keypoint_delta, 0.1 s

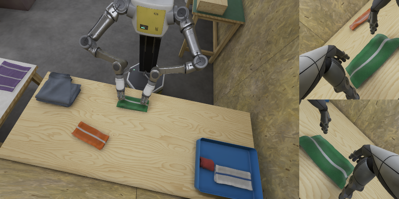R -142 1048 547, 0 100 0, 5 0 -100, 104, tips 9 -10 133, 25 112 135, 6 112 136, -12 114 131. L 45 1047 511, 0 100 0, 42 0 91, 104, tips 9 10 133, 25 -112 135, 6 -113 135, -12 -113 132. Base. Camera 1150, 7 90 42, 100 -8 0

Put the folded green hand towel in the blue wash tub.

R500503500500500495500500504t501506501i500495501m500497500r500496500 L500503500498500496502500504t501494501i500504500m500503500r500503500 B500500500
